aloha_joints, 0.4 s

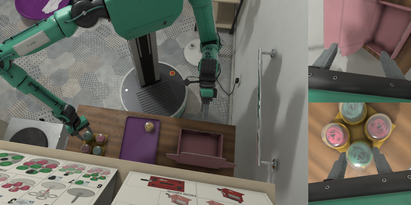R joints 50 85 -106 108 39 -21 -138, 378 -501 61, 36 10 -93, 26 -97 0, 51. L joints 16 10 -24 125 14 -86 97, 572 86 315, 67 -32 -67, -60 29 -75, 86. Torso joints 805. Base. Camera 870 -200 1380, -37 8 -92, 36 93 -6
[0.287, 0.174, -0.410, 2.175, 0.238, -1.506, 1.699, 0.78, 0.878, 1.482, -1.852, 1.887, 0.674, -0.370, -2.407, 0.47, 0.805, 0.000, 0.000, 0.000]

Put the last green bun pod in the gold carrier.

[0.287, 0.174, -0.411, 2.175, 0.238, -1.506, 1.699, 0.78, 0.830, 1.434, -1.845, 1.836, 0.588, -0.341, -2.321, 0.41, 0.805, 0.000, 0.000, 0.000]
